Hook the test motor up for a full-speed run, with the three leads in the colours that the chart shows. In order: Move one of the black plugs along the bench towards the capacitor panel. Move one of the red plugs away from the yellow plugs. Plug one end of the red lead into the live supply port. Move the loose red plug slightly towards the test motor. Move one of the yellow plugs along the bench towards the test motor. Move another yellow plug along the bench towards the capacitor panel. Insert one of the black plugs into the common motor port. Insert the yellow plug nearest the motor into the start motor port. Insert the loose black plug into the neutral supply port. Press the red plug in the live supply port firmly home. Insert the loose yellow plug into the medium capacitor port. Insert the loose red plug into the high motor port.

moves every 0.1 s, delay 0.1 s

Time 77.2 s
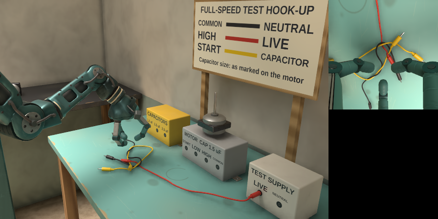C519 R470605480508600503401509489034t500474637i522513637m478513637e414562421

R497500499499501504500t500500499
Rt500504499
hold
Rt500502500i499500500m501500500
R499507500499500498500t500501500
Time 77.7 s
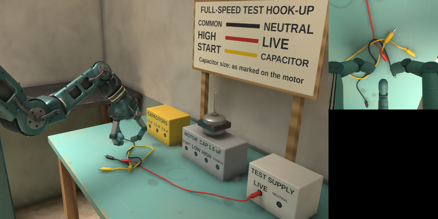C519 R468605480500600500400500490032t500475637i521512637m479512637e416561423

R498517502498500496500t500503499i496498498m504498498
R497525503497500494500t500503500i499500500m501500500
R497527503497500494500t500502499i498499499m502499499
R497526502498500495500t500501501i501501501m499501501
R499524501
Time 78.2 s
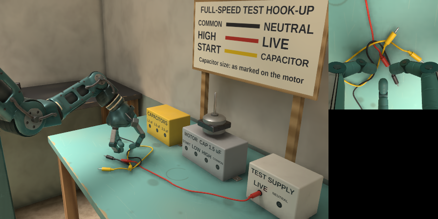C519 R467614480507600496401507490027t500478636i518511636m481511636e414561423

R500519500
R500514499
R500510500
R500506500
R500503500
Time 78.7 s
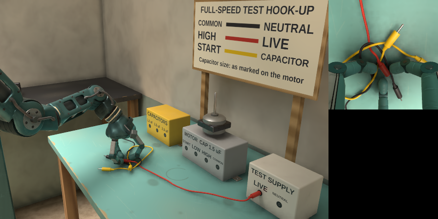C519 R467623480509599496401509490028t500478637i519511636m481511636e413561423

hold
hold
Rt500501500m501500500
Rt500505500i496497500m504497500
hold
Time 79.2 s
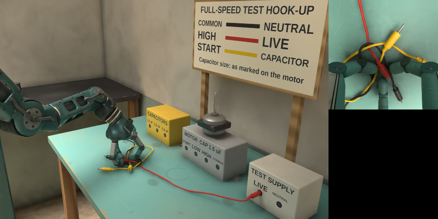C519 R467624481509599496401509490027t500479637i519511636m481511636e413561423

Rt500505500m504497500
Rt500499500i495497500m504497500
Rt500498499m500500499
Ri494497499m500500499
Ri494496498
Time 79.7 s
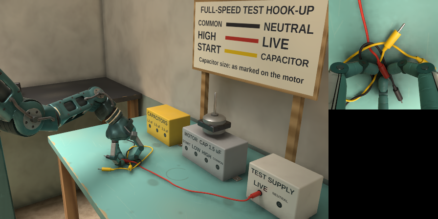C519 R467624481509599496401509490020t500481637i515509638m485509637e413561423

Ri494496498
Ri496498498
Rt500503499i495497496m503498499
Rt500505498i493496494m506497497
Rt500506497i492495493m507496496
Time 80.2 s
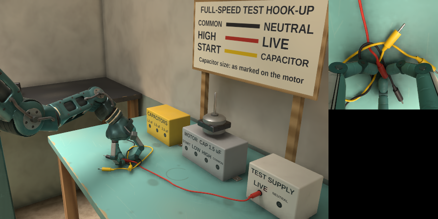C519 R467624481509599496401509490019t500481636i513508639m484509636e413561423

R500498500
R500496500i491495494
R500494500
R500493500
R500494500t500502499i493496495m504498498
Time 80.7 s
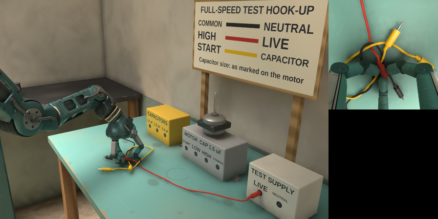C519 R467622481509599496401509490016t500484635i513508638m486508635e413561423

hold
hold
hold
hold
hold
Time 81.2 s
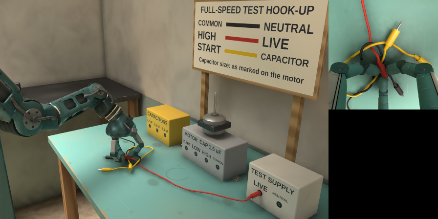C519 R467621481509599496401509490016t500484635i514508639m486508635e413561423

R499503500
R499506500
R499508500
R500507500
Rt500500501i495497496m501499499
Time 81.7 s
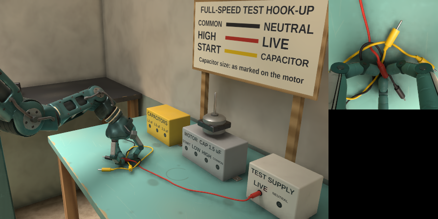C519 R466624481509599496401509490015t500484635i514508638m486508635e413561423

Rt500497501i501500497m498501500
Rt500495501i504503498m496503501
R500501499i505503498m495503501
Rt500497501
Rm498501501
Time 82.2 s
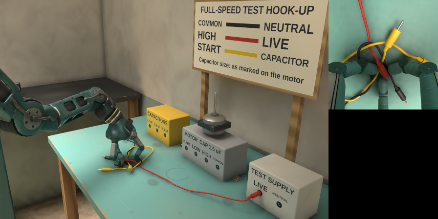C519 R467624481509599496401509490025t500479636i518510636m482510636e413561423

hold
R500499500
R500496500
R500494500
R500495500
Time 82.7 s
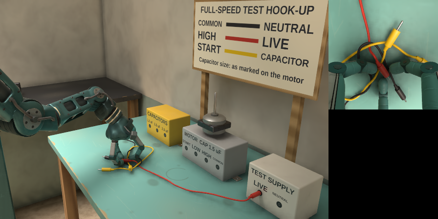C519 R467623481509599496401509490027t500478637i519511636m481511637e413561423

Ri499500500
hold
hold
R500500500495500502500
R500501501491500504500
R500502502489500505500
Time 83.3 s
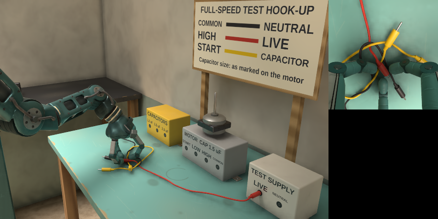C519 R466623480508599493401508490027t500478637i518511636m481511637e414561424

R500504500490500505500
R500502499494500503500
hold
hold
Rt500503500i498499501m503498500
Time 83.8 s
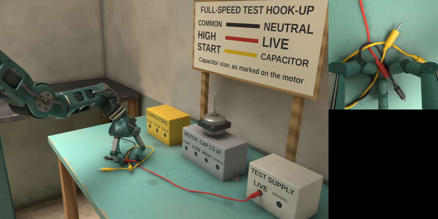C519 R466624480502598480401500489027t500478637i518511636m481511637e418553432

Rt500505500i496498501m505497500
Rt500505500i496498500
Rt500505500i495497500m505497500
Rt500504499i495497499m505497499
R500500500t500504499i495497499m501500499
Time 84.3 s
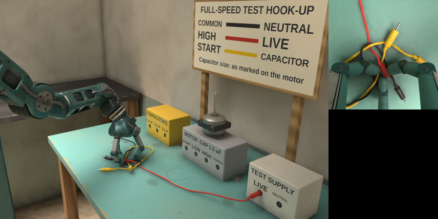C519 R466624480502598480401500489017t500483637i515509637m486508637e418554432

Rt500500499i498499498m502499499
Rt500502498i495497496m505497497
Rt500503498i493496495m507496496
Ri494497496m506497497
hold
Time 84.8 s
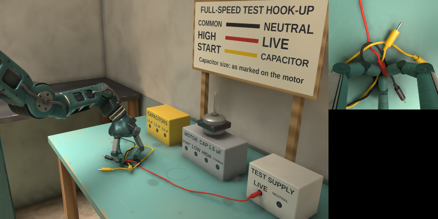C519 R466624480502598481401500489013t500486636i513508637m488507636e418553432

R500498500
R500496500
R500494500
R499493500
R499495500
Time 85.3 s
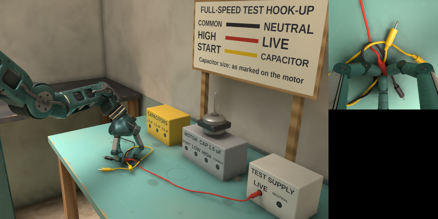C519 R466622480502598480401500489011t500486636i513508637m490506636e417554432

hold
R500499500
hold
hold
hold
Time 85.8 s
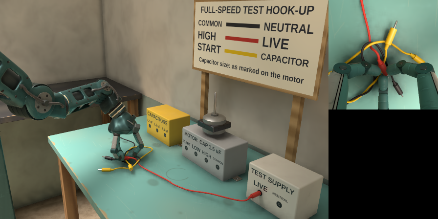C519 R466621480502598481401500489011t500486636i513508637m490506636e417554432

hold
hold
R501498500505501504500
R503496500511503508500
R506495501514507508500
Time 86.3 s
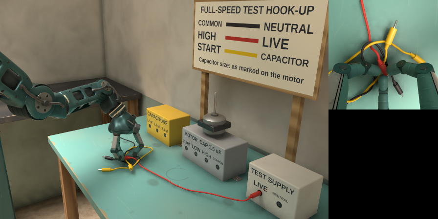C519 R466621480500598483401499490011t500486636i513508637m490506636e418555431

R508496502513511506500
R510498504511513503500
R510501505509514500500
R510503505506513497500
R508505503504511496500
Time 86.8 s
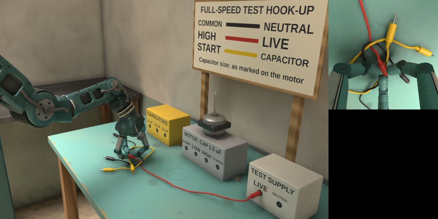C519 R470619483491599505401491507011t500486636i513508637m490506636e421556426

R505506501501508496500
R502507499500504496500
R501505499499501497500
R501504499499501498500
R501502500499500499500
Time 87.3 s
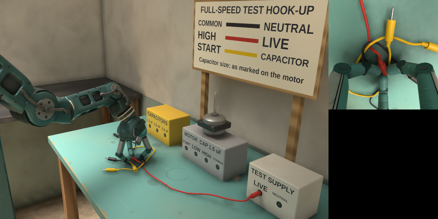C519 R473622483498600509402497519010t500486636i513508637m490506635e421556427

R500501499499500499500
hold
hold
hold
hold
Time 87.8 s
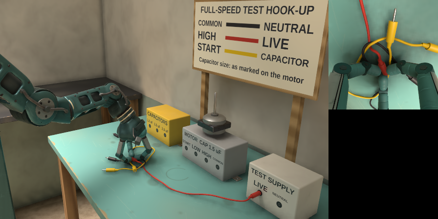C519 R473623483500600508402498519010t500486636i513508637m490506635e420556427

hold
hold
hold
hold
hold
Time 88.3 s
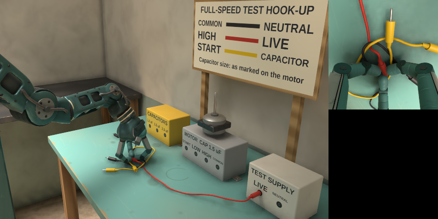C519 R473623483500600507402498519010t500486636i513508637m490506635e421556427

R500501500
hold
Rt500499499i497498497m499500499
Rt500493500i504502499m493504500
R500500500t500489501i508505500m489507501
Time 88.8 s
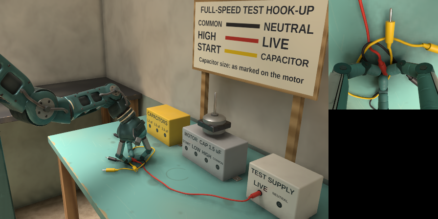C519 R473623483500600507402498519011t500486636i513508637m490506635e421556427

Rt500489501i510506501m489506502
Rt500494501i507504501m493504501
Rt500497500
hold
hold
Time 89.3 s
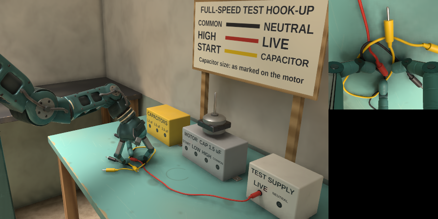C519 R473623483500600508402498519033t500475636i522513637m479512636e421556427

R500498500
R500495500
R500489500
R500485499500501500500t500501500i499500499
R501479495499506501500t500503499i496498498m503498499
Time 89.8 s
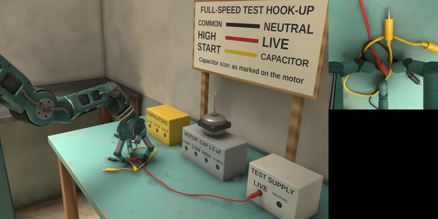C519 R473621483500600508402498519035t500474636i522513637m478513636e420556427

R502477490498511501500t500501500i499500500m500500501
R503483488498514500500t500502499i498499499m503499499
R502492488498515500500t500500501i501500501m499500501
R502497488498515501500
R503497488498515501500
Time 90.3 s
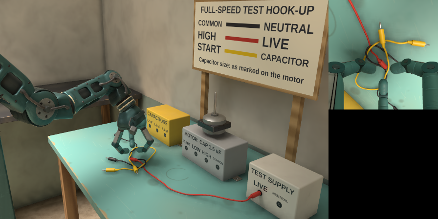C519 R474613478500600505407498537030t500476636i520512636m480512636e421556427

R503498487497515501500
R502498487497515501500
R502498487498514501500
R502497489498513500500
R501498493498509500500
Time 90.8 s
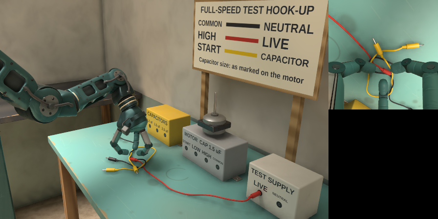C519 R475611472500600502420499560032t500476637i521512636m479512637e424554428

hold
hold
R500500500
R500502499
R502509494
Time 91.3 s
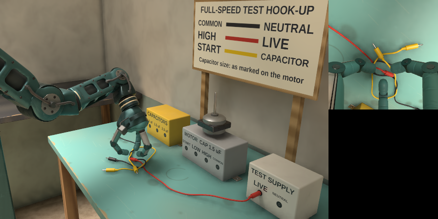C519 R476611470500600500425500566032t500476637i521512636m479512637e424553428

R504518489
R506523487
R506523487
R504518492
R501513497
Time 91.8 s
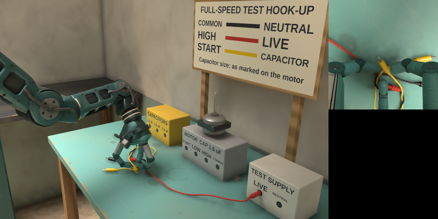C519 R478621465499600500425500566032t500476637i521512636m479512637e425555425

R500508500
R500505500
Rm500500499
hold
Rt500503500i498499500m502499500
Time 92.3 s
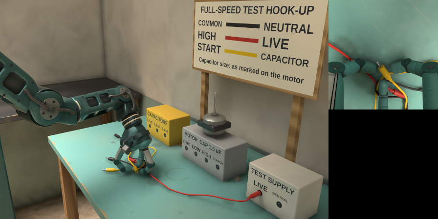C519 R478624465500600500425500566032t500476637i521512636m479512636e425555425

Rt500505500i496498500m504498501
Rt500505500
Rt500504500i496498500m504498500
Rt500504500i496498500m505497500
Ri496498500
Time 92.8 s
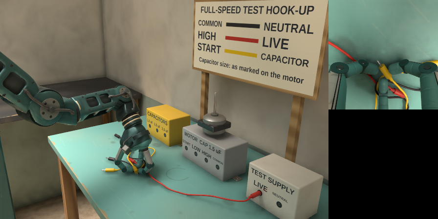C519 R478624465500600500425500566022t500482637i517510636m483510637e425555425

Rt500504500i496497500m504497500
Rt500504500i499500500m505497500
Rt500500499i499499499m502499499
Rt500502498i495497497m505497497
Rt500504497i491495495m507496495
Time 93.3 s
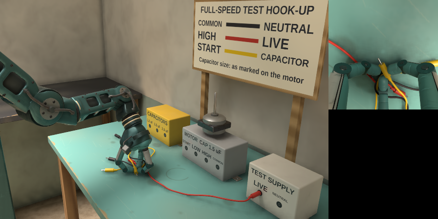C519 R478624465500600500425500566015t500485637i515509637m487508637e425555425

hold
hold
R500498500
R500495500
R500492500t500503498
